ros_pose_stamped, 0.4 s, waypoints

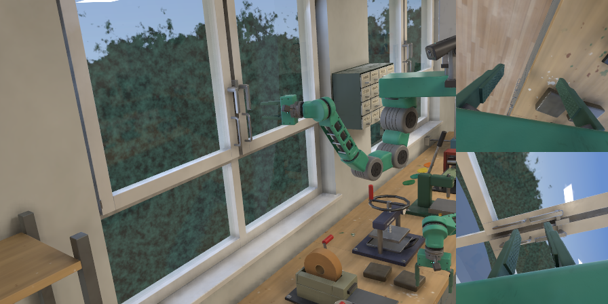R 447 -658 804, 11 -99 0, 0 0 100, 45. L 327 -42 93, 0 0 -100, 0 -100 0, 104. Base. Camera 1932 181 1106, -79 -55 -26, -54 83 -11
right_pose: {position: {x: 0.4468, y: -0.6578, z: 0.8041}, orientation: {x: 0.705, y: 0.040, z: 0.039, w: 0.707}}
right_gripper: {position: 0.0446}
left_pose: {position: {x: 0.3272, y: -0.0424, z: 0.0930}, orientation: {x: -1.000, y: 0.000, z: 0.000, w: 0.000}}
left_gripper: {position: 0.1040}
base: {forward: 0.0000, left: 0.0000, turn_left: 0.000}

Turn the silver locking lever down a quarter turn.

right_pose: {position: {x: 0.4223, y: -0.5898, z: 0.7908}, orientation: {x: 0.705, y: 0.037, z: 0.037, w: 0.708}}
right_gripper: {position: 0.1026}
left_pose: {position: {x: 0.3270, y: -0.0423, z: 0.0931}, orientation: {x: -1.000, y: 0.000, z: 0.000, w: 0.000}}
base: {forward: 0.0000, left: 0.0001, turn_left: 0.000}
